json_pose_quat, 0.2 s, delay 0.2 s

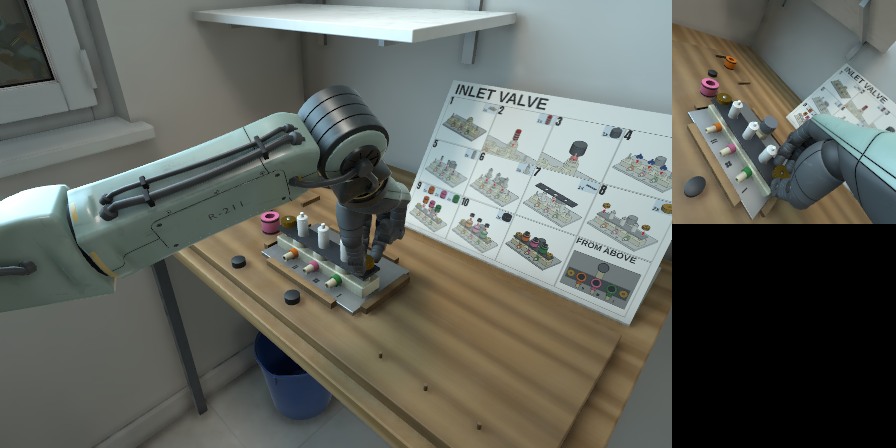R 315 -440 91, 1 0 -100, 86 -51 1, 17, tips 20 38 148, 31 73 150, 8 74 149, -13 48 74. Base. Camera -176 -351 448, 85 -8 -52, -11 -99 -2
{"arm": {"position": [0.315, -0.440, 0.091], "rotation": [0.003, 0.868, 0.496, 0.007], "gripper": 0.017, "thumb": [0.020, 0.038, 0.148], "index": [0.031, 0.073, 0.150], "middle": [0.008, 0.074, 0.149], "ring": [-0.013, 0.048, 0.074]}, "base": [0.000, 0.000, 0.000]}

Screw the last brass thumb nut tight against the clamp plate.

{"arm": {"position": [0.315, -0.440, 0.093], "rotation": [0.010, 0.962, 0.273, 0.002], "gripper": 0.002, "thumb": [0.021, 0.049, 0.145], "index": [0.030, 0.067, 0.148], "middle": [0.008, 0.069, 0.148], "ring": [-0.013, 0.049, 0.070]}, "base": [0.000, 0.000, -0.001]}
